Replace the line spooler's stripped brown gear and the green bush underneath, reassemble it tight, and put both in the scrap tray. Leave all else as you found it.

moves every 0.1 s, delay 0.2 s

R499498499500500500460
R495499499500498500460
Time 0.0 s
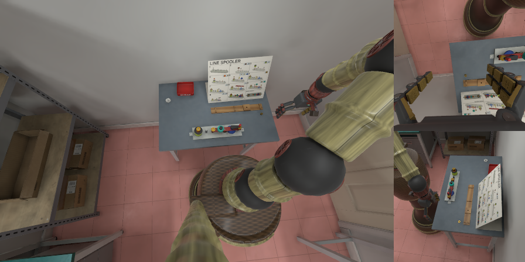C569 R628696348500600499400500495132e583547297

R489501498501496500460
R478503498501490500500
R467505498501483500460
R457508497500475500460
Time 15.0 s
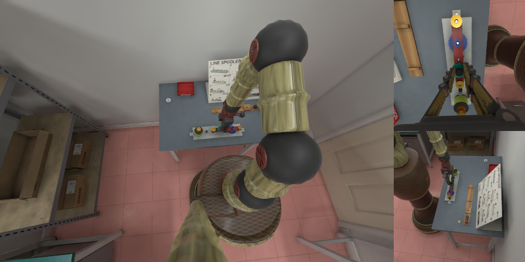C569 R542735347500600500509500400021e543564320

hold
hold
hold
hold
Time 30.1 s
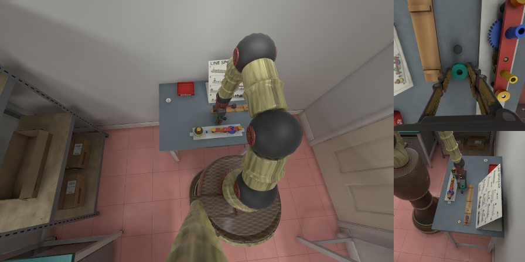C569 R537752370500600500510500400041e539583336

hold
hold
hold
hold
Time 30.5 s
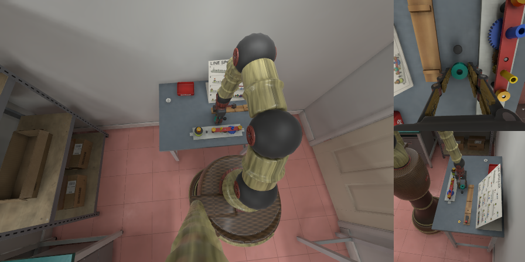C569 R537752370500600500510500400049e539583336

hold
R501492499
R501484499501503501480
R501476500501516501500
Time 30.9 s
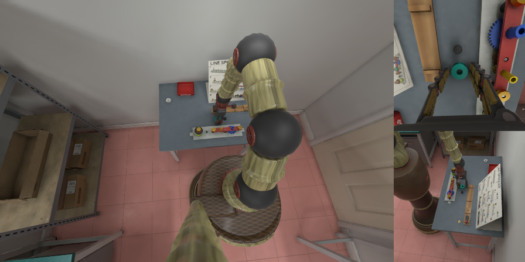C569 R537752370500600500510500400055e539583336

R501472498500532500500
R500470500499545500500
R500472499499552500500
R500475497499555500500
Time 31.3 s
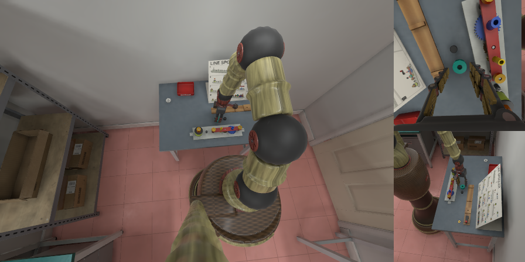C569 R537742370500600501477501403055e540576332

R499477493500557501500
R497481489500557501500
R496487484499556500500
R495493481499556500500
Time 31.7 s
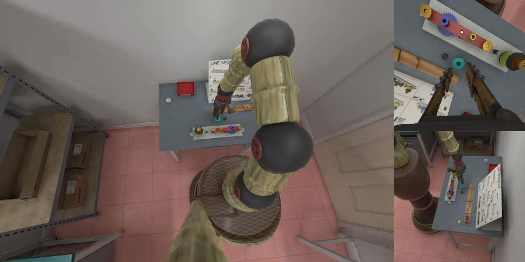C569 R536732368500600501412501452035e540567326

R494496480500557500500
R494498480500557501500
R494499480500557501500
R494499479500556501500
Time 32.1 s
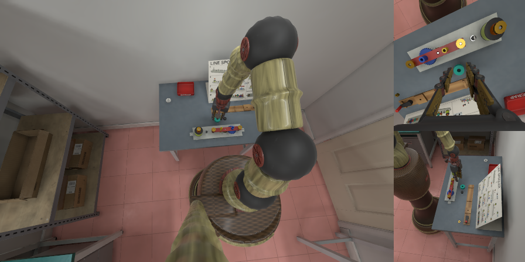C569 R534729361501600500406501534035e538563321

R493499479500556500500
R494501477499557500500
R494505479500556501500
R495511483500552501500
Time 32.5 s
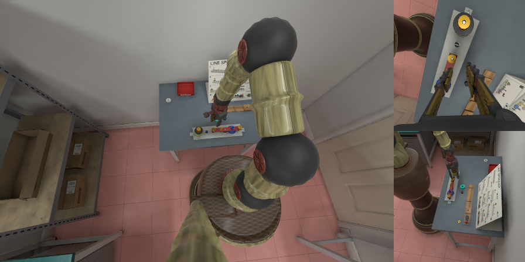C569 R531729352501600500463500593035e536562318

R497515488500546501500
R499516493500538501500
R500515497500529500500
R501512498500518500500
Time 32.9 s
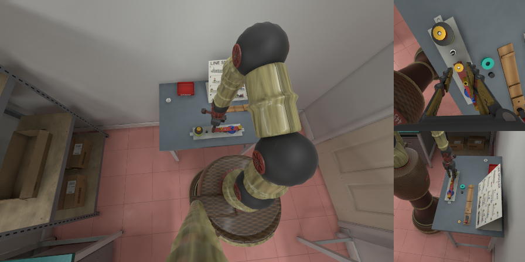C569 R528735346500600500535500594035e533564319

R501509499500509500500
R501504499
R501500498500501500483
hold
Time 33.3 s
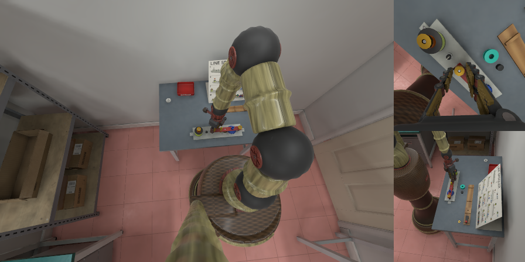C569 R528740346500600499557501582035e533569322

hold
hold
hold
hold
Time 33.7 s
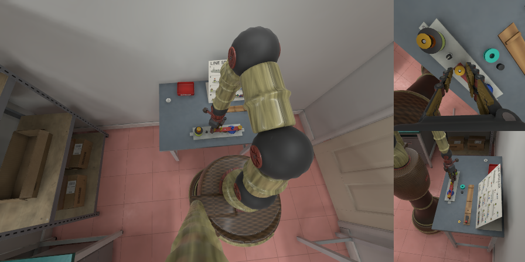C569 R528740346500600499557500582034e532569323

hold
hold
hold
R501499499500500500490
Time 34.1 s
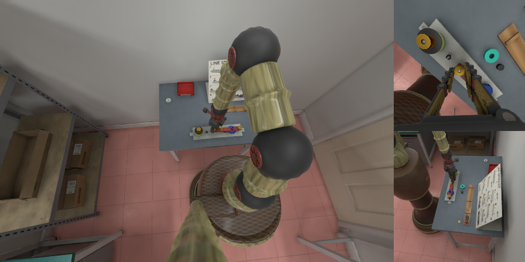C569 R528740346500600499557500582026e532569322

hold
hold
hold
hold
hold
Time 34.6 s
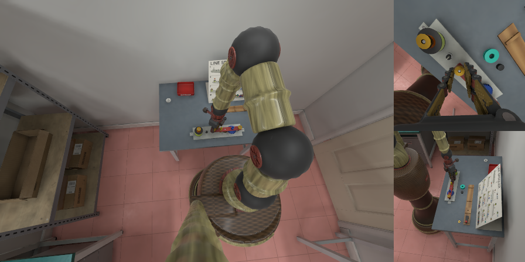C569 R528740346500600499557500582026e532569323

hold
R501498499500476500500
R501498499500452500500
R501498499500442500500
R501498499500442500500
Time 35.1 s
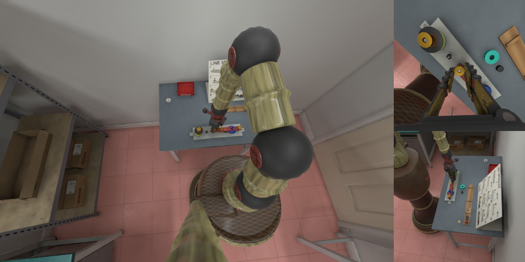C569 R528740346500600499545501589026e532569323

R501498499500442500500
R501498499500442500500e500501501
R501498499500442500500
R501498499500443500500
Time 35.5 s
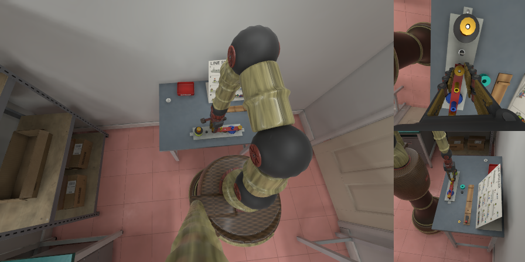C569 R528740346501600500461501592026e532569323

R501498499500443500500
R501498499500442500500
R501498499500442500500
R501498499500442500500
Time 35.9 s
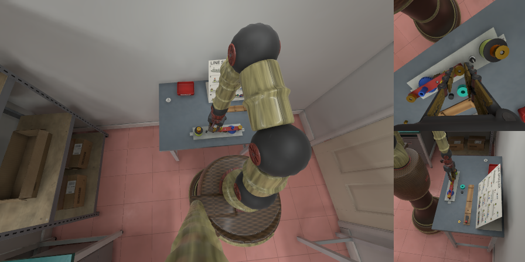C569 R528740346500600500405500531026e532568324

R501498499500442500500
R501498499500442500500
R501498499500442500500
R501498499500442499500
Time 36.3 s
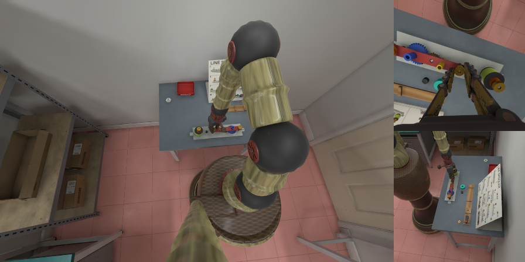C569 R528740346500600500415500447026e532568325

R501498499501442499500
R501498499501442500500
R501498499500442500500
R501498499500442500500
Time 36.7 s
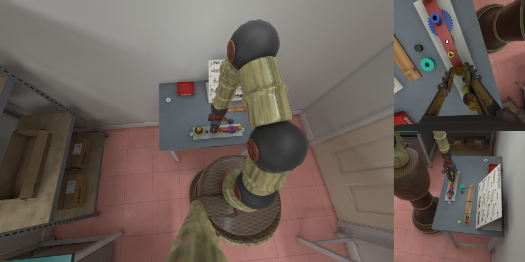C569 R529740346500600500485500401026e532568326

R501498499500442500500
R501498499500442500510
R501498499500442500509
R501498499499446500500
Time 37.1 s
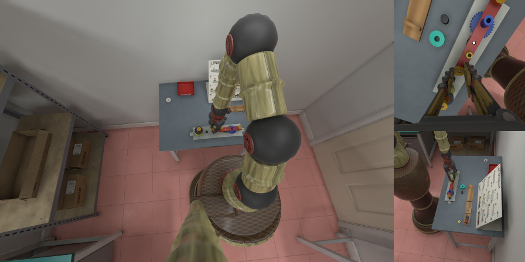C569 R528739345500600500566500425026e531567330

R501498499499468500500
R501499499500494500500
R501499498500524500500
R501499498500547500500
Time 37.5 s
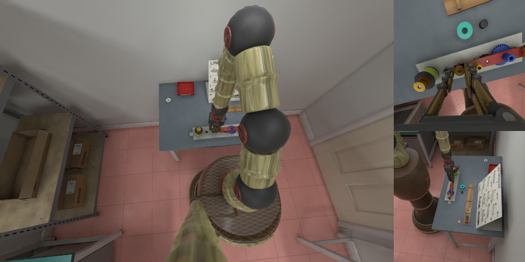C569 R528739345500600500599500487029e530566334

R501499499500557500500
R501499499500559501500
R501499499500558501500
R501499499500558501500
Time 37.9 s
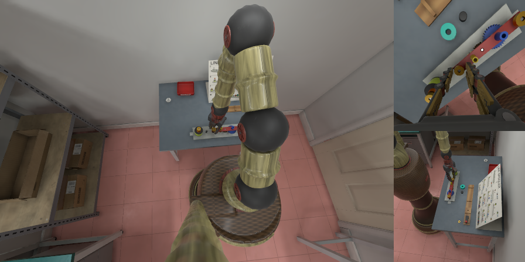C569 R528739346500600500576500435035e530566335

R501498499500558501500
R501498499500558500500
R501499500500558500500
R501501499500557500500
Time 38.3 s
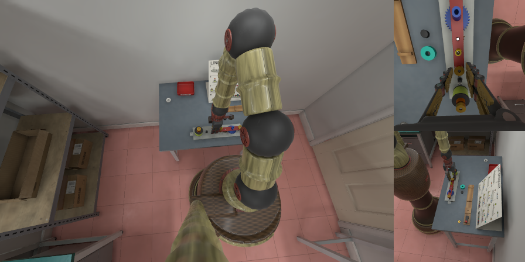C569 R528739345500600500499500400035e530566333

R501499498500557501500
R501498497500558501500e500501502
R502498497500558500500e499502504
R502500498500557500500e499503505
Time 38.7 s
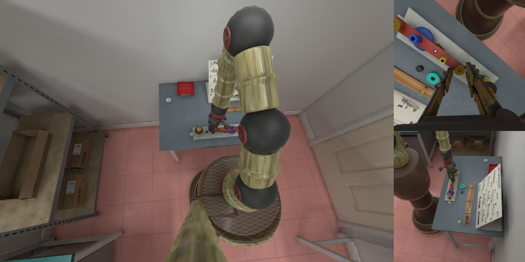C569 R528740345500600500423500437035e530566333

R501501498500557500500e499504504
R501499498500558500500e500503504
R501498498500558501500e500502504
R501499498500558501500e501503504
